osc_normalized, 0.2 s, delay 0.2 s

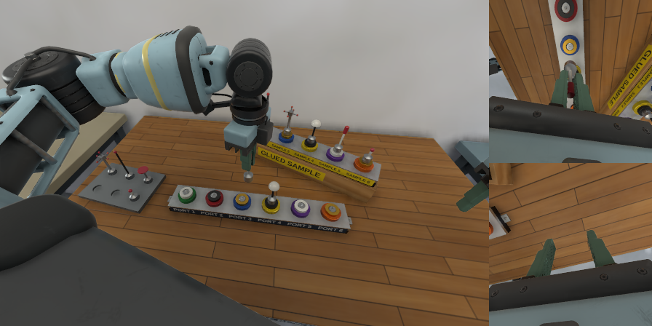R 552 -312 178, -1 -1 -100, 21 -98 1, 51. L 460 157 197, 0 0 -100, 100 -6 0, 10. Base. Head 24 45. Camera 160 33 520, 65 29 -71, 41 -91 0

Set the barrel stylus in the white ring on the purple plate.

[0.000, 0.000, 0.000, 0.000, 0.000, 0.000, 0.08, 0.081, -0.287, 0.010, 0.000, 0.000, 0.000, 1.00, 0.000, 0.000, 0.000, 0.000, 0.000]
